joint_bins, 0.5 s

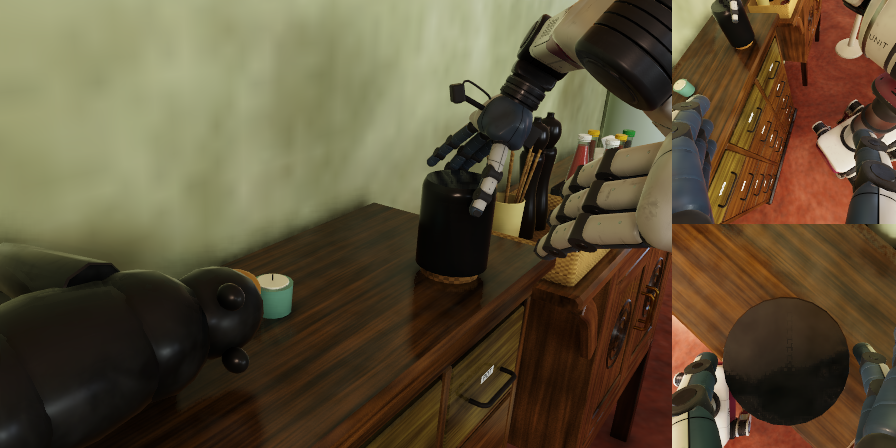R joints 128 -10 -92 117 79 -88 -19, 370 -523 135, 46 0 -89, 2 -100 1, 126, tips 0 -74 146, 23 97 134, 0 73 147, -23 97 134. L joints 142 33 58 93 -1 -69 0, 418 19 260, -27 -73 -63, -83 51 -23, 126, tips 0 76 145, 23 -74 147, 0 -74 147, -23 -74 147. Torso joints 329. Camera 693 370 420, -14 -93 -35, -99 13 4

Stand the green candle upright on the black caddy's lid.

134 127 124 121 120 124 136 255 128 129 128 128 129 127 128 128 128 128 130 126 128 128 128 128 128 128 128 255 128 128 128 128 128 128 128 128 128 128 128 128 128
